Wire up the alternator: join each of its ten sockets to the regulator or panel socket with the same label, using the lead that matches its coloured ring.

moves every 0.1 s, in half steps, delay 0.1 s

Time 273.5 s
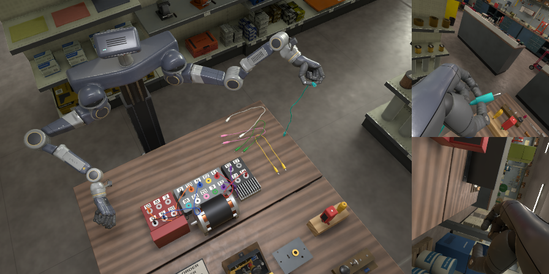C557 R360848348463553424590500456015t517526606i517568608m506544574r490541566l479540559e290790430 L593749462509552415401500490001t518465606i518442608m507455563r490458556l478458551e515786511

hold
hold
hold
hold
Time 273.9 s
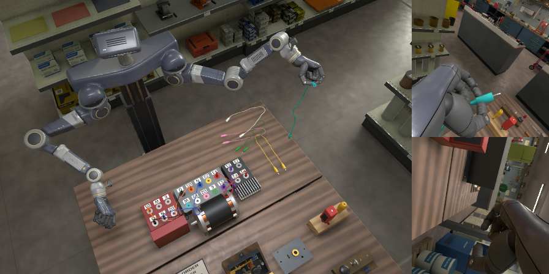C557 R360848348463553424590500456015t517526606i517568608m506544574r490541566l479540559e290790430 L593749462509552415401500490001t518465606i518442608m507455563r490458556l478458551e515786511

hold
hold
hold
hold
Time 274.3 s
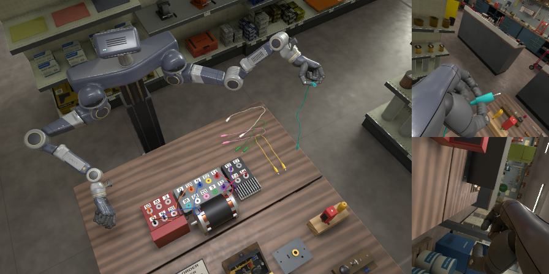C557 R360848348463553424590500456015t517526606i517568608m506544574r490541566l479540559e290790430 L593749462509552415401500490001t518465606i518442608m507455563r490458556l478458551e515786511

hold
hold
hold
L479498507500502500500
